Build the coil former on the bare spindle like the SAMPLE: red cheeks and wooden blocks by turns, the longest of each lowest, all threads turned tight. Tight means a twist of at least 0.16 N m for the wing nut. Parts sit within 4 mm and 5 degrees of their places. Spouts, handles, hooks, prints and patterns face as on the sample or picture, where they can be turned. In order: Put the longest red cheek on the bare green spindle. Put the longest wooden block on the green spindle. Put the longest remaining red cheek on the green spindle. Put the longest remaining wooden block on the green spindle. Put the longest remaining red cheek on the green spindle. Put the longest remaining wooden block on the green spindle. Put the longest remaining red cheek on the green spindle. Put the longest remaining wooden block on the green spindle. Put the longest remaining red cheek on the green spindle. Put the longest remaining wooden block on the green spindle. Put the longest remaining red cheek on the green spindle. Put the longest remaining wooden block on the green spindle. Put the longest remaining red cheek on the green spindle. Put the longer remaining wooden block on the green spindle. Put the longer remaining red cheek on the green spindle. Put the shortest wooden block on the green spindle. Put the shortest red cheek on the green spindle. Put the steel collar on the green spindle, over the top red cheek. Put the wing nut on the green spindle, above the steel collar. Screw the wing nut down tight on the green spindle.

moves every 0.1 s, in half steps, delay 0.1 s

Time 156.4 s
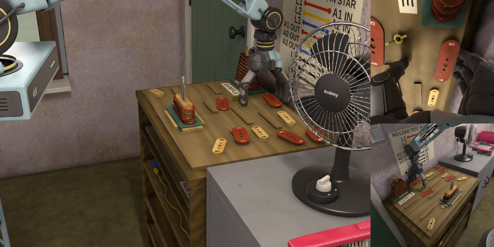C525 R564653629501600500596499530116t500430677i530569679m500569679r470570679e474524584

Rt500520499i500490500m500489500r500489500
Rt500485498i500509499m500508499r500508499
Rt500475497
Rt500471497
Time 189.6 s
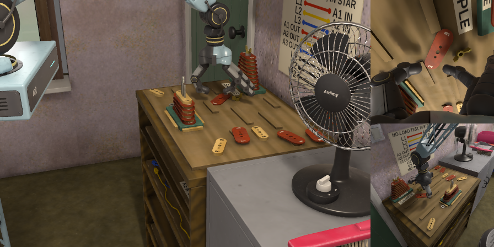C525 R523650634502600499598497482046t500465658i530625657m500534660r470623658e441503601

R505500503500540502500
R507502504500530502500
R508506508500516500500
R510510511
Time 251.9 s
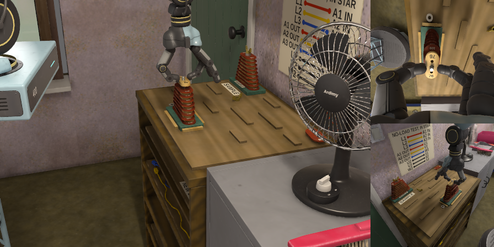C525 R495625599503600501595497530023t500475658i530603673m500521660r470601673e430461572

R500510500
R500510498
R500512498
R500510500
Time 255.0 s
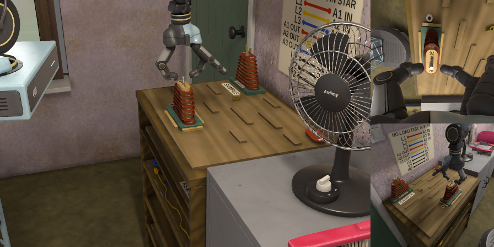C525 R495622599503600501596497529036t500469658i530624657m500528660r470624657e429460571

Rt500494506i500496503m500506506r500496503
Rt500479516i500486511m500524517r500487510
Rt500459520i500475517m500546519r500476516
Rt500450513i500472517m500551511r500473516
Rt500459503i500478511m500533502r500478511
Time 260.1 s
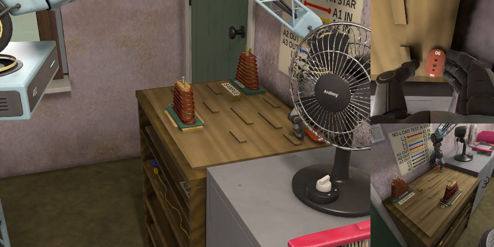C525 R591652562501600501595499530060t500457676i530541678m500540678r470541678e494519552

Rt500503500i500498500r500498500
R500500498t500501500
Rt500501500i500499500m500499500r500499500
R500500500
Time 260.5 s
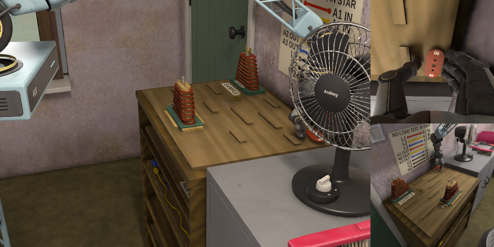C525 R591652562501600501595499530053t500461676i530537678m500537678r470537678e494519552

R502502500
R502504500
R500504500
R500504500
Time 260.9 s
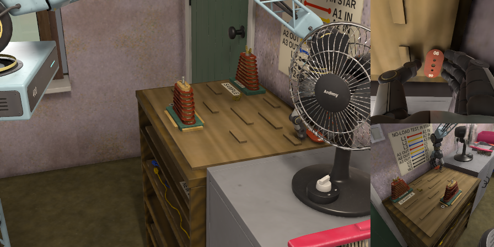C525 R591653562501600501595499530052t500461676i530536678m500536678r470536678e494519551

Rt500501500i500498500m500498500r500498500
Rt500505500i500495500m500495500r500495500
Rt500508500i500495500m500495500r500495500
Rt500510500i500495500m500495500r500495500
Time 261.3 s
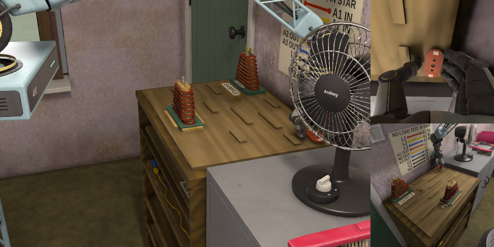C525 R591653562500600501595499530048t500462676i530533678m500534678r470533678e494520551

Rt500505500i500495500m500495500r500495500
Rt500506500i500495500m500495500r500495500
Rt500503499i500499500m500499499r500499500
Rt500506498i500500499m500498499r500500499
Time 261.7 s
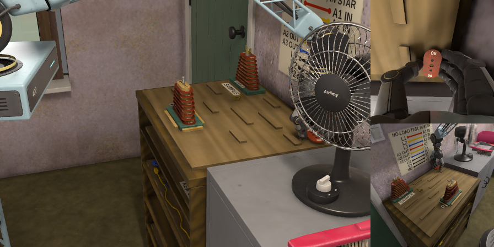C525 R591653562500600501596500530041t500465676i530528678m500530679r470528678e494520551

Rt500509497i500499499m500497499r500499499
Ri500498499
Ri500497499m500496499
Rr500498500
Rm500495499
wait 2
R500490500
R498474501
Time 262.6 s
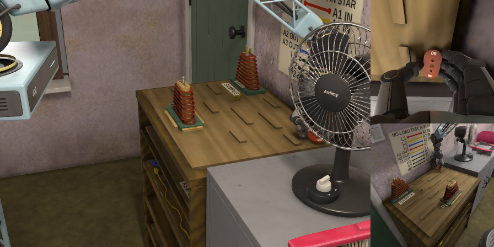C525 R591653562500600501596499530040t500467675i530528677m500530678r470528678e494520551

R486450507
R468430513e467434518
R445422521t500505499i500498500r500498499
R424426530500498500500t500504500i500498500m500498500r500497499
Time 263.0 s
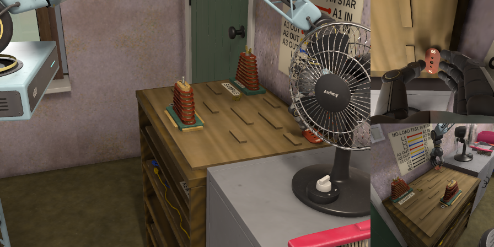C525 R587642564501600501595499530030t500473674i530526677m500526677r470527678e488507554

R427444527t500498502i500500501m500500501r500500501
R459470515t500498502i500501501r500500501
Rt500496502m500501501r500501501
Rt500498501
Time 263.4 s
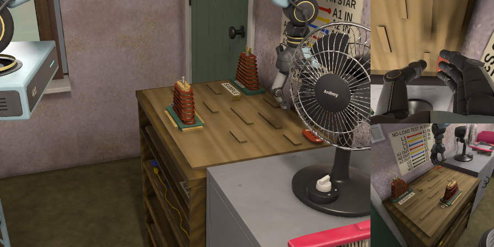C525 R576632568502600501595498531029t500474675i530526678m500526678r470526678e481496557

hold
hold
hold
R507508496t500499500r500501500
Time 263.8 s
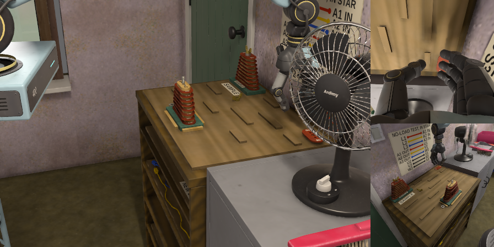C525 R576633568501600501595499531031t500472676i530526678m500526678r470526678e481496557

R515516491500502500500t500496500i500504500m500504500r500504500
R531532483500504500500t500492500i500507500m500507500r500508500
R543546476500504500500t500491500i500509500m500509500r500509500
R550554471500504500500t500493500
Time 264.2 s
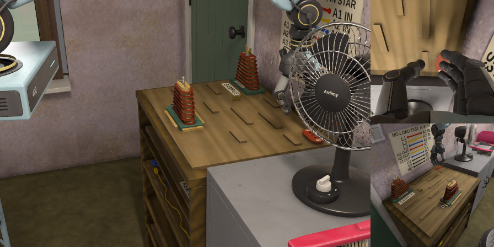C525 R579636566501600501596499529037t500469676i530529678m500529678r470529678e484500556

R548552473500506500500
R536540480
R524526487
R510510494
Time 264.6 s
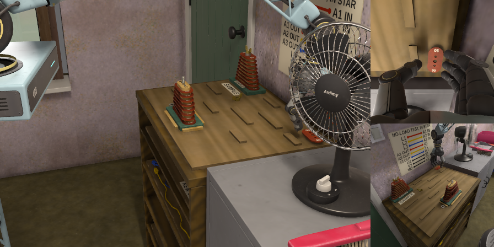C525 R588646561500600500597500526050t500462676i530536678m500536678r470536678e491513552

R502502499
hold
hold
R502504500
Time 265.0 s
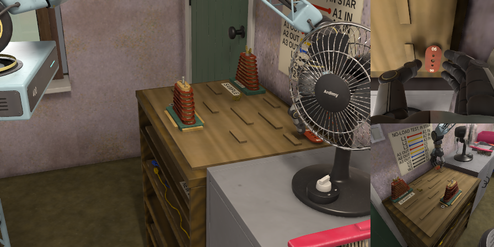C525 R590648561501600501597499526050t500462676i530536678m500536678r470536678e492515552

R506510501
R506518501
R504520501
R502518500
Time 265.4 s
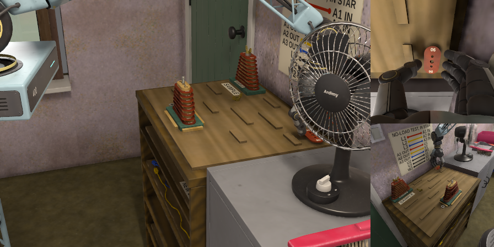C525 R591650561501600501597499526051t500462676i530536678m500536678r470536678e493518552

R502512500t500502500i500499500m500498500r500498500
R504506501r500499500
R506502501t500504499i500498500m500497499r500498500
Rt500501500i500500501m500499500r500499500
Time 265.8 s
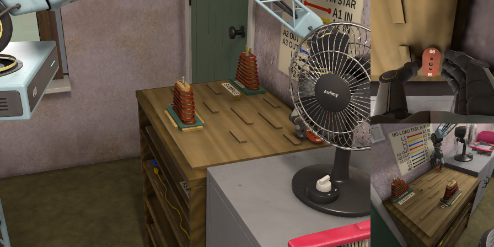C525 R591652561501600501597499526048t500463676i530535678m500534678r470535678e494519551

R502502500i500499500
R500502500
R498504500t500501500i500498500m500498500r500498500
R498504500t500505500i500495500m500494500r500495500
Rr500495500
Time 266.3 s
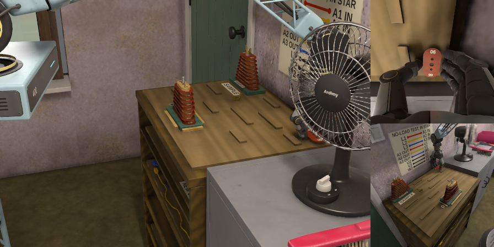C525 R591653561501600501597499526046t500464676i530534678m500533678r470534678e494520551

Rt500505500i500495500m500494500r500495500
Rt500501500i500499500m500499500r500499500
Rt500504499i500499500m500498499
hold
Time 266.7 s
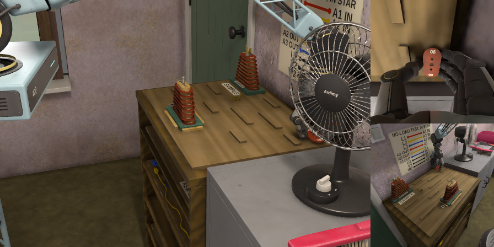C525 R591653561500600500597499526041t500466676i530529678m500530679r470529678e494520551

Rt500505499i500498500m500496499r500499500
Rt500505499
hold
Ri500499499m500497499
hold
R502502500
R502500500
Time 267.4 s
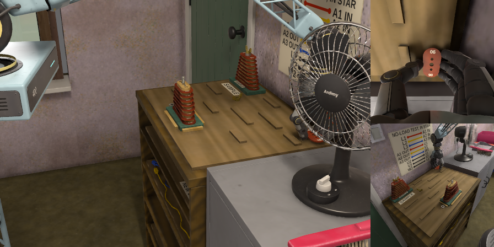C525 R591653561500600500597500526040t500466676i530529678m500529678r470528678e494520551

R500496500
R500494500
R500490500
R500488500
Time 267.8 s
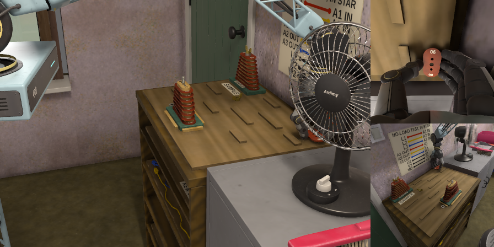C525 R591652561501600501597499526040t500466676i530529678m500530678r470529678e494519551

R500488500
R498488500
hold
hold
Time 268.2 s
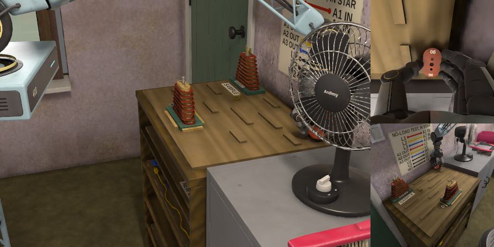C525 R591650561501600501597499526040t500466676i530529678m500530678r470529678e494517551

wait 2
R491494504
R478486507
R457474516
R438464524500498500500e460436529
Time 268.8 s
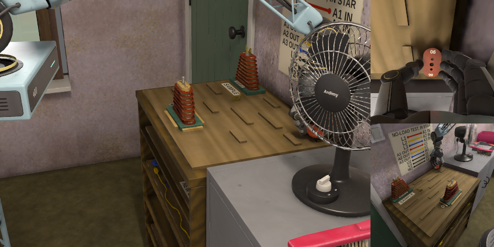C525 R589649562501600501597499526040t500466676i530529678m500530678r470529678e492515552

R422456532
R413450536
R409448535498498501500
R407448534
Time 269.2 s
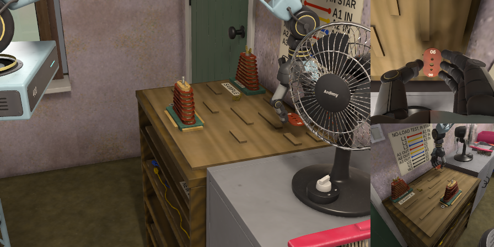C525 R572639569501600501596498527040t500466676i530529678m500530678r470529678e479495559

R406450536
R408448537500498502500
R409448535e431436520
R409448535499498504500
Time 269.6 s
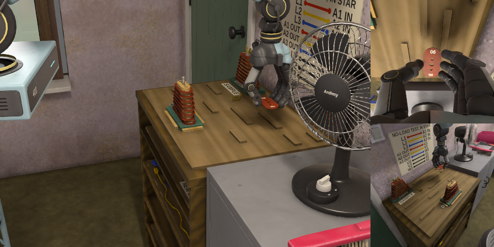C525 R556630575502600500596498528040t500466676i530529678m500530678r470529678e469483562

R408450537
R408450537
R406452536500498502500
R404456536
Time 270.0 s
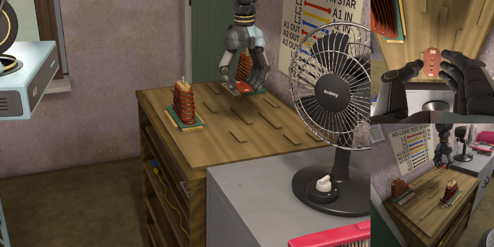C525 R535618583501600500596499529040t500466676i530529678m500530678r470529678e450467564

R404462538498498501500
R403468540498498501500e425462510
R401480541e429468511
R400494539500498502500e437476511
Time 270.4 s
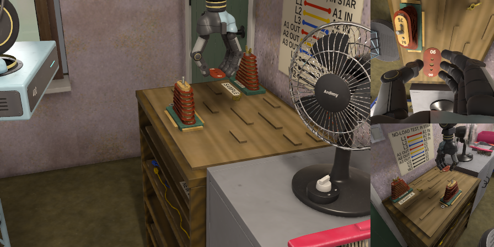C525 R515611591501600499595499531040t500466676i530529678m500530678r470529678e434459565

R411512533
R427526529500498502500
R450530520
R470524511
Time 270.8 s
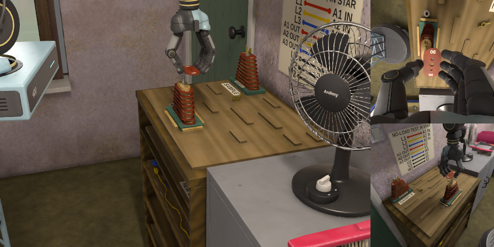C525 R499613597500600499595500532040t500466676i530529678m500530678r470529678e428457568

R487512503500500502500
R496504501
hold
hold
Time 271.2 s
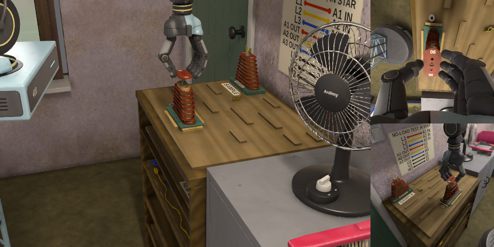C525 R495616599500600499595501532040t500466676i530529678m500530678r470529678e427458569

hold
R500502500
R500504502
R500508502
R500510500
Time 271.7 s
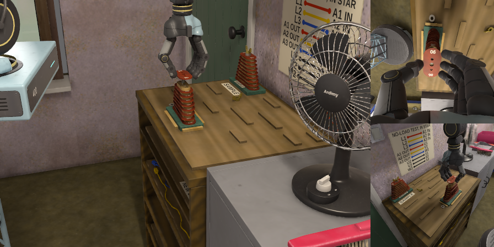C525 R495616599499600499595501532040t500466676i530529678m500530678r470529678e427458569

R500512498t500505499i500499500r500498499
R500512498
R500510500
R500510500
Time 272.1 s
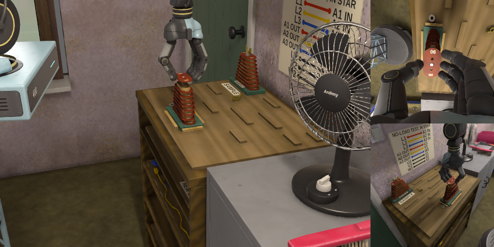C525 R495619599499600499595501532040t500467676i530529678m500530678r470528678e429459571

R500512498
R500512498
R500512500
R500512500
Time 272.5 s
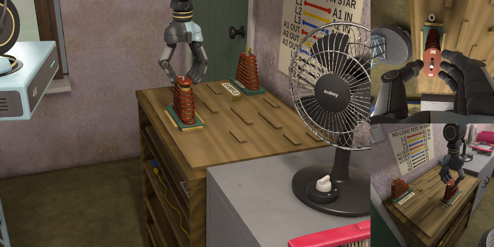C525 R495622599499600499595501532040t500467676i530529678m500530678r470528678e430461571

R500512500
R500510500
hold
hold
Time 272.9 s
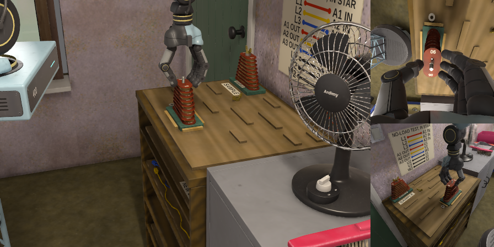C525 R495624599499600499595501532040t500467676i530529678m500530678r470528678e431462572

hold
Rm500497500r500499500
Rt500498502i500506501m500503502r500506501
Rt500479506i500532505m500518504r500538505
Rt500457505i500567497m500542504r500572495
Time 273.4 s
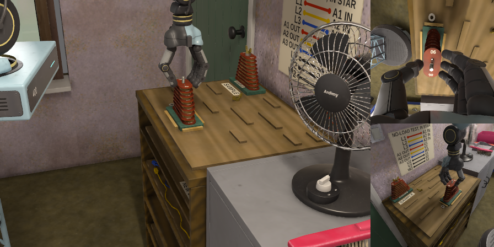C525 R495624599499600499595501532049t500462678i530538680m500535680r470538681e431462572

Rt500448499i500577484m500551499r500582480
Rt500459495r500559476
Rt500476494m500523495
Rt500489496i500516489r500512491
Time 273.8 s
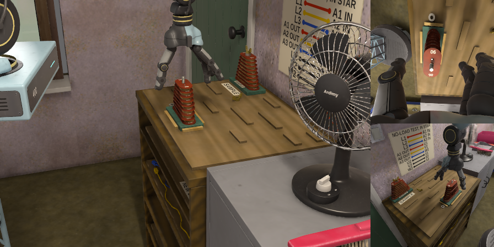C525 R495624599500600499595501532149t500413678i530613666m500585680r470620661e431462572

Ri500512491
Rt500498499m500501499
Rt500502499m500496499
R500496500t500506499m500493499
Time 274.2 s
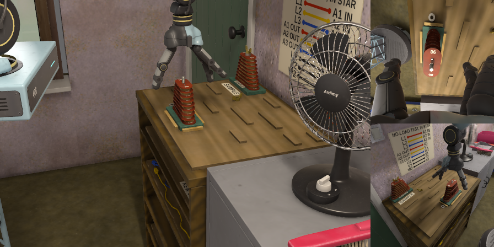C525 R495624599500600499595501532152t500409676i530624658m500589679r470623658e431462572

R500492500t500509499m500491499
R500488502t500510500m500490500
R499488506t500510500m500490500
R496486509498500500500t500508500m500490500
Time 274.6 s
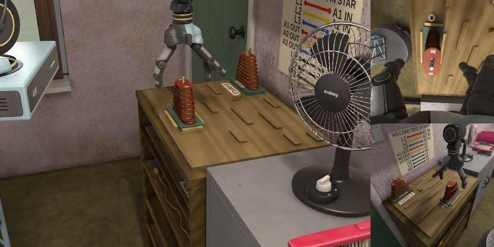C525 R495622599499600499595501532135t500419676i530623659m500577678r470623659e430461572

R495486513496500499500t500506499m500489500
R492488516495500497500t500506499m500489500
R491492518495500497500t500506499m500489500
R490494522495500497500t500508500m500489500
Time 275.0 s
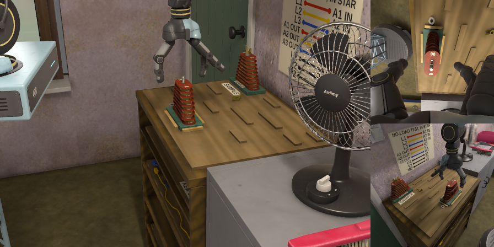C525 R493619603501600496595500532111t500429676i530623659m500563678r470623659e425461574

R490498524493500496500t500508500m500488500
R489502528493502496500t500509500m500488500
R488508530493502496500t500509500m500488496
R488512530491500496500t500509500m500488491
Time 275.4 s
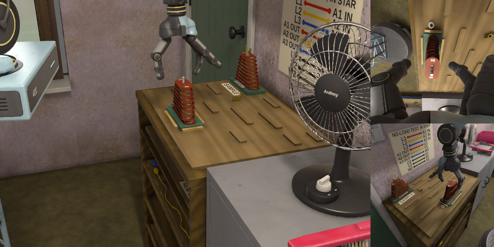C525 R491619608503600492595500531091t500436676i530623659m500550678r470623659e422462578

R488518532491500496500t500509500m500489487
R485522533491502496500t500509500m500490486e470532546
R486526532493502496500t500509499m500491490e472534545
R488528530493500496500t500510494m500490495
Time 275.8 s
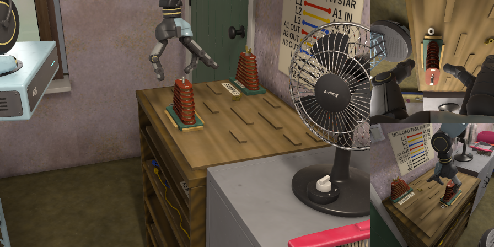C525 R489624615506599485595499530063t500447676i530623659m500533661r470623659e415470589

R489532526495500497500t500511490m500490499
R490534522495500497500t500511485m500495500
R491536520495500497500t500511487m500495500
R493538519495500497500t500510491m500496500
